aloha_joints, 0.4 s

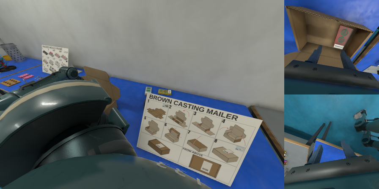R joints 110 101 -116 133 82 -76 -32, 315 -366 143, 19 10 -98, -90 41 -13, 60. L joints 104 141 -101 104 81 -75 -9, 109 655 120, 22 12 -97, -45 89 1, 61. Torso joints 387. Base. Head 52 40. Camera 82 67 544, 47 60 -64, 78 -62 0
[1.810, 2.459, -1.768, 1.822, 1.413, -1.318, -0.159, 0.55, 1.923, 1.755, -2.031, 2.329, 1.422, -1.322, -0.561, 0.54, 0.387, 0.000, 0.000, 0.000, 0.902, 0.701]

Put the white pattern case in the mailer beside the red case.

[1.813, 2.456, -1.812, 2.167, 1.296, -1.353, 0.249, 0.55, 1.923, 1.755, -2.033, 2.328, 1.421, -1.319, -0.562, 0.54, 0.387, 0.000, 0.000, 0.000, 0.901, 0.701]
